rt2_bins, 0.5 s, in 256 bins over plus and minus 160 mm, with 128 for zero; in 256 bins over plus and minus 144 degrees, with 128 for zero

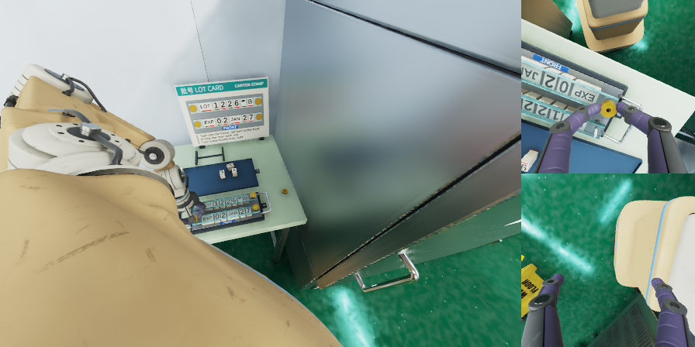R -3 -303 597, 0 0 -100, 0 100 0, 126, tips 0 -74 146, 0 74 147. L 108 426 916, 0 0 -100, -99 16 0, 20, tips 0 19 146, 0 -18 146. Base. Head 43 50. Camera 67 54 1519, 46 44 -77, 68 -73 0

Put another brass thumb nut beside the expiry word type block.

0 128 128 128 128 128 128 0 128 128 128 128 128 128 127 128 128 128 128 73 246 128 125 126 128 133 126 128 128 128 128 128
